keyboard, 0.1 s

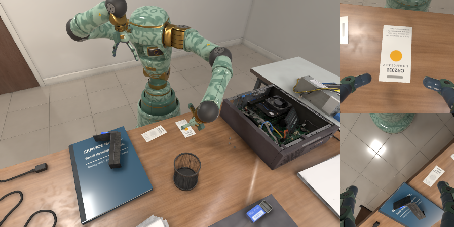R -172 328 667, 0 100 1, 94 0 -34, 83, tips 0 -50 96, 0 49 97. L 81 543 503, -21 87 45, 91 0 42, 50, tips 0 31 86, 0 -30 87. Camera 589, 0 69 73, 100 0 0

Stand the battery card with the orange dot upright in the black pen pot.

L> a1 f12 s1
